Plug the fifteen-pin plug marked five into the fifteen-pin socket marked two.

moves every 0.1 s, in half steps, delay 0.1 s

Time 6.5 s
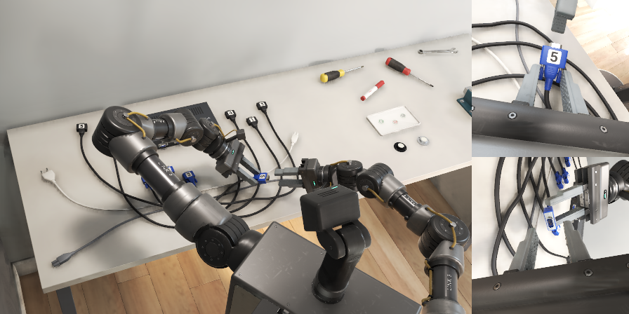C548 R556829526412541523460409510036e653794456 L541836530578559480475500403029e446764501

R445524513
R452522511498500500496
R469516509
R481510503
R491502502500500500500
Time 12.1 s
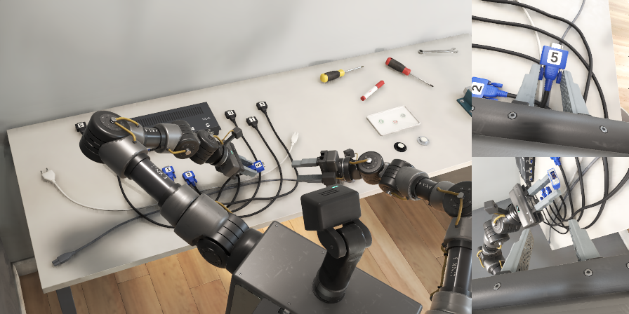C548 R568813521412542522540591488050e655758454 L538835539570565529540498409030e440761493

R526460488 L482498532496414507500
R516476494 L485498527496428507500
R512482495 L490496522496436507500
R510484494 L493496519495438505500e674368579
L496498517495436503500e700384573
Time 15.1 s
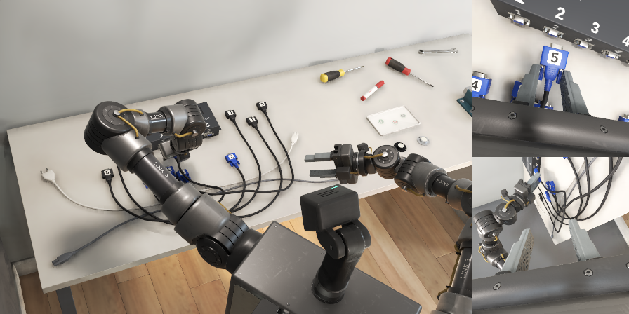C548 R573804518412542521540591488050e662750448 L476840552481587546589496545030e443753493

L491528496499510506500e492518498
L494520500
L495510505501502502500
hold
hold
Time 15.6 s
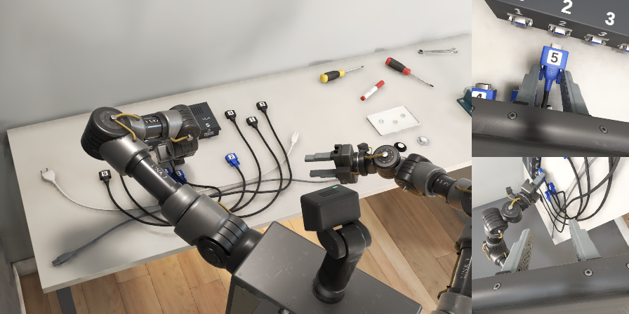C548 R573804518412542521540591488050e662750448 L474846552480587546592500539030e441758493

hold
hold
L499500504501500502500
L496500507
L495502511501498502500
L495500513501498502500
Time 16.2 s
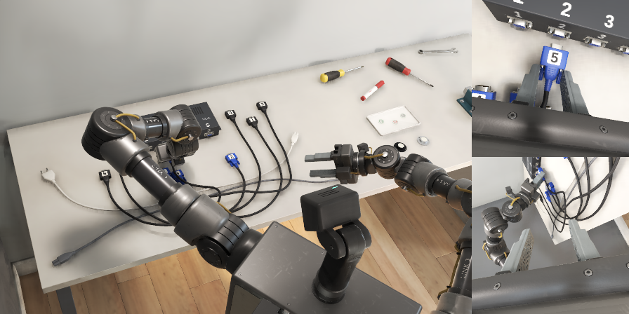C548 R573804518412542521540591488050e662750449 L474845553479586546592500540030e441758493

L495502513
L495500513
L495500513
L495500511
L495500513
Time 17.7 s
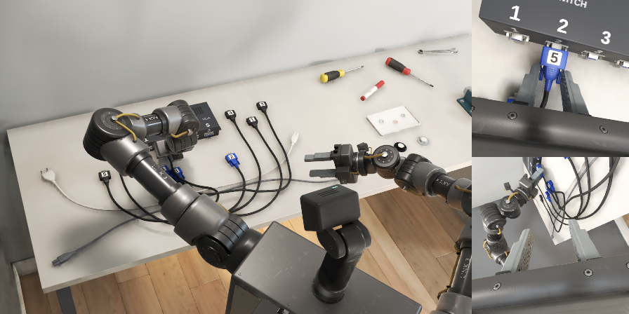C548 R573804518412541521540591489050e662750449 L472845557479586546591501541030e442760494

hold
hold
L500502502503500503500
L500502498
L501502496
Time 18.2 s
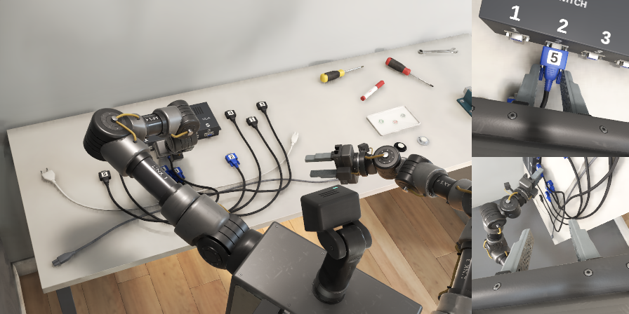C548 R574804518412541521540591489050e662750448 L472845557478586546591501541030e442760494

L501500496
hold
hold
L500498498
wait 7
L500500498500500500514
hold
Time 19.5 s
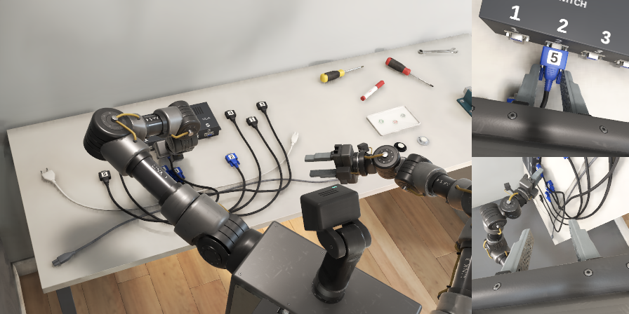C548 R573804518412541521540591489050e662750448 L472846557478586546591501541030e442760494

hold
R500500500 L500498500
L500498502500500500512
L500482498
L503462495500500500514
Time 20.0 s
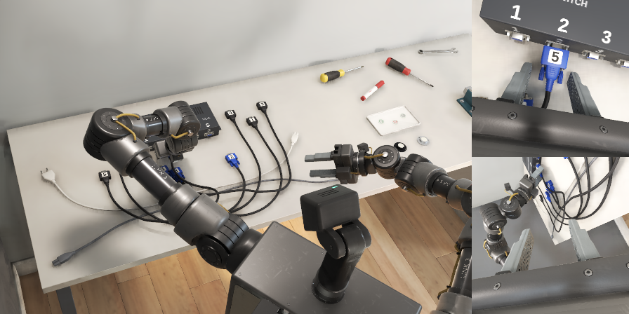C548 R573804518412541521540591489050e662750448 L472846557478586546591501541056e442760494

L505432489
L505408487e515410473
L505404487e522398468
L505416489e520416470
L504448493
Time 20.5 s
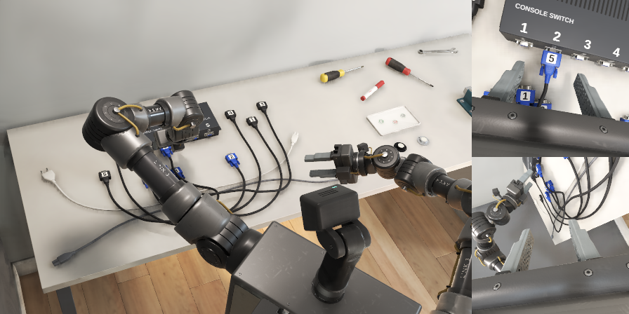C548 R573804518412541521540591489050e662750448 L473830555478586547591501541070e444745490

L500476498
hold
L500500500
hold
L495498497500502500483
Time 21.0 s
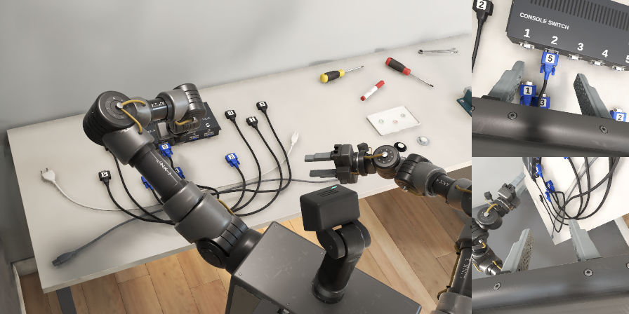C548 R573804518412541521540591489050e662750448 L473823554478586546591501541070e446739487

L474500487
L448504477499502498500
L423508462497504497500
L404510453495504497500
L396510447493504496500
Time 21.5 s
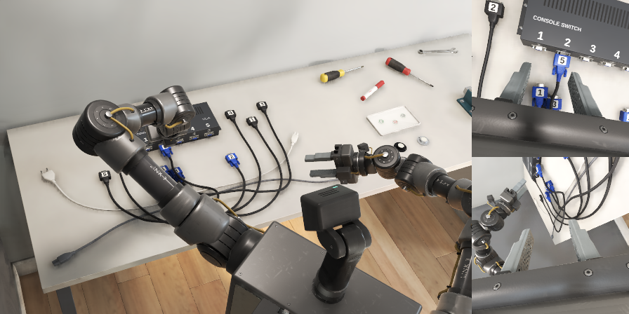C548 R574804518411541521540591489050e662750448 L465824551480587546592501539053e439741479

L393512449492504498500
L395516449492506498500
L399524450494506499500
L403538451495504497500
L416554458495502497500
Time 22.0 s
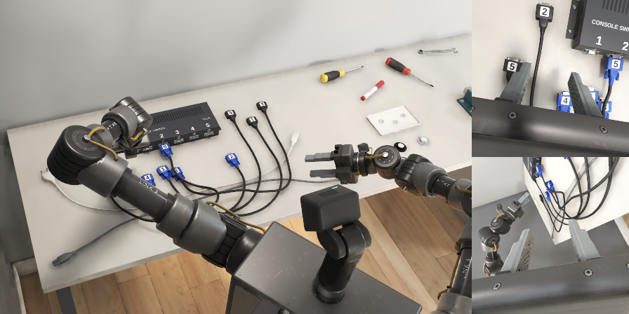C548 R574804518411541521540591489050e662750448 L441827539484589542594501535053e431740458

L443568473
L470572486
L491566496
L498554500
L502536499
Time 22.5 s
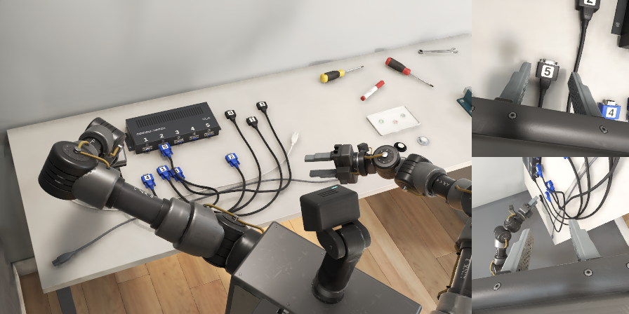C548 R573804518412541521540591489050e662750448 L428843533486591540594500534053e428746454

L500522498
L500508500
hold
hold
L500500498500502500473
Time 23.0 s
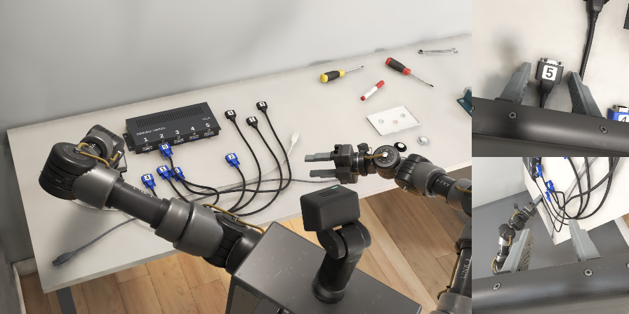C548 R573804518412541521540591489050e662750448 L428848533486591540594500534053e427749455

hold
L500500498500500500500
hold
hold
hold
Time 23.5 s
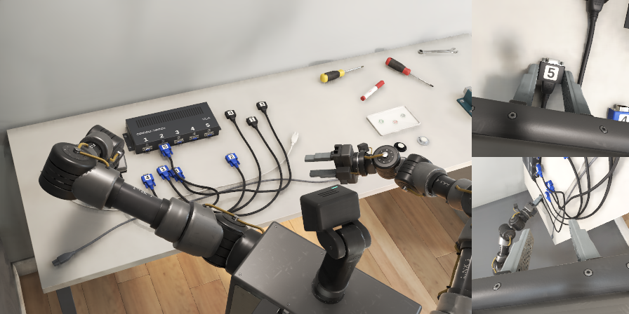C548 R573804518412541521540591489050e662750448 L428848533486591540594500534033e427749455

hold
L500498500500500500492
hold
hold
L500500500
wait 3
L495492505
L487484511500502500500
L478480523500504500500
L473480534
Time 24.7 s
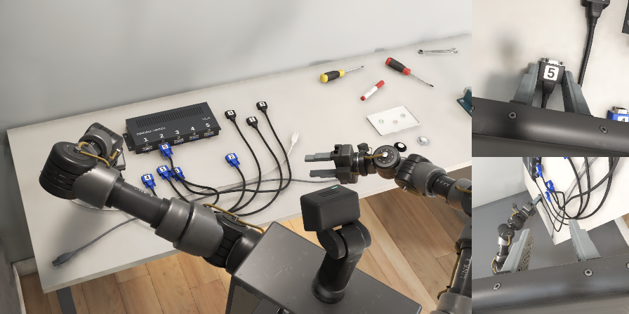C548 R573804518412541521540591489050e662750448 L426846534486591540594500533033e427749456

L468486544500504500500
L469490548
L469492550501504502500
L471492550501504502500
L471494548502504500500
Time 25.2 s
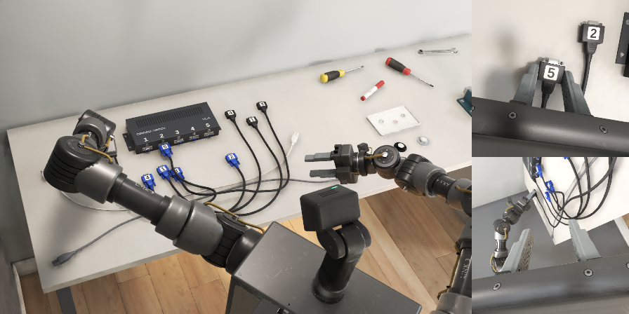C548 R573804518412541521540591489050e662750448 L419843545487591540595500530033e428750461

L473496549500504500500
L473498551500504500500
L475500551500504500500
L474500553502504500500
L475502551501504502500
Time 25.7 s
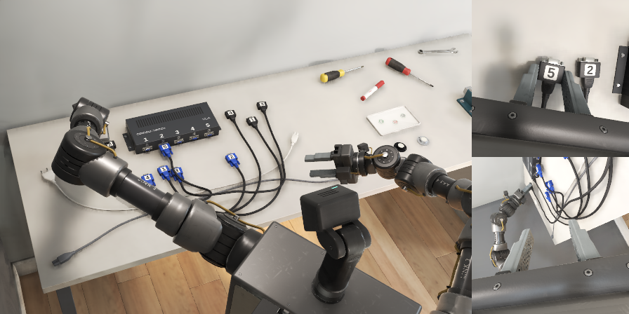C548 R573804518412541521540591489050e662750448 L413843557489591541596500527033e430755471

L475502551501504502500
L477504552500504500500
L476506554500504500500
L479512550
L485514544501504502500
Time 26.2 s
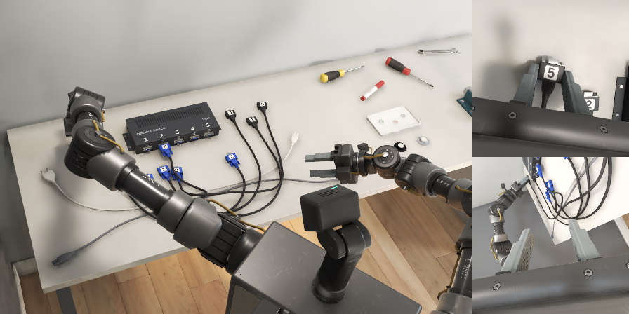C548 R573804518412541521540591489050e662750448 L407844570490591541597500524033e433763482

L491516535
L497512522
L500510510500500500515
hold
L502500500
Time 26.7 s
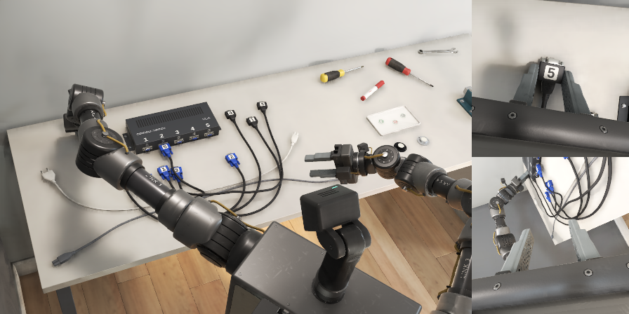C548 R573804518412541521540591489050e662750448 L406848576490590542597500522040e436772490

L502500500
L502496500
L502476499
L505450495500500500507e496478491
L516422485
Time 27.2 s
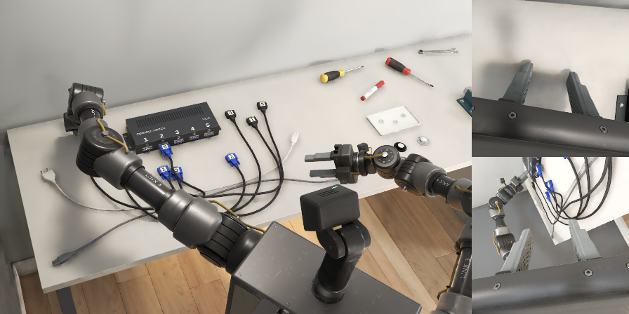C548 R573804518412542521540591489050e662750448 L406845576490590542597500522054e437771490

L527406474
L533414465
L532434465
L522464477
hold
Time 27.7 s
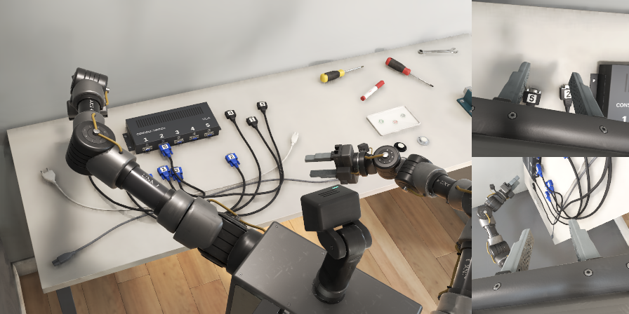C548 R574804518411541521540591489050e662750449 L412827570490590542597501522055e434759482

hold
hold
hold
hold
hold
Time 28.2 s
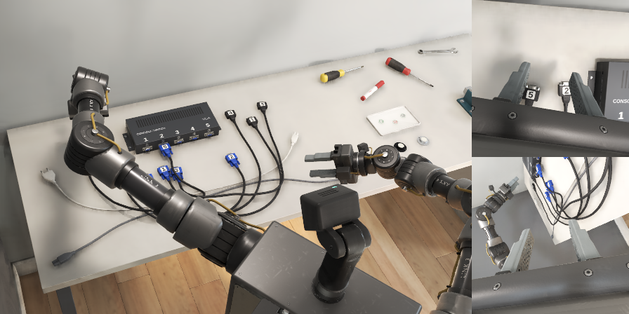C548 R573804518412541521540591489050e662750448 L413827569490590542597500522055e433758480

hold
hold
hold
hold
hold
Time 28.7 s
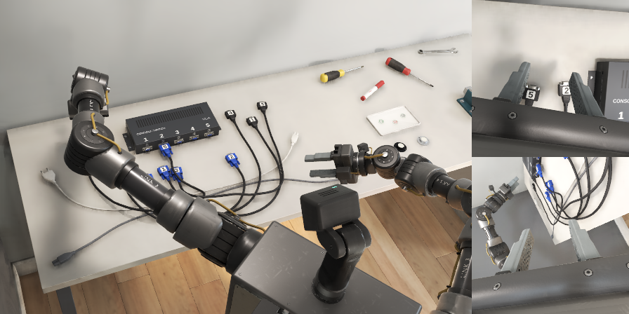C548 R573804518412541521540591489050e662750448 L413827569490590542597500522055e433758480

hold
hold
hold
hold
hold
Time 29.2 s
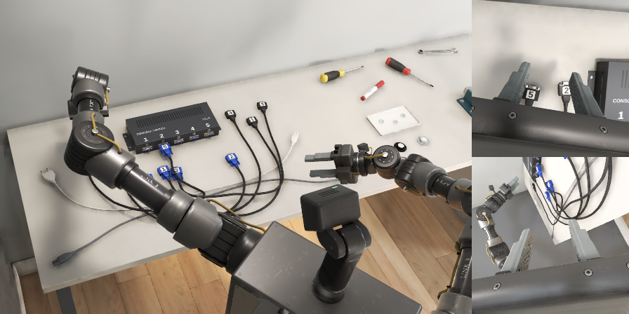C548 R573804518412541521540591489050e662750448 L413827569490590542597500522055e433758480

done
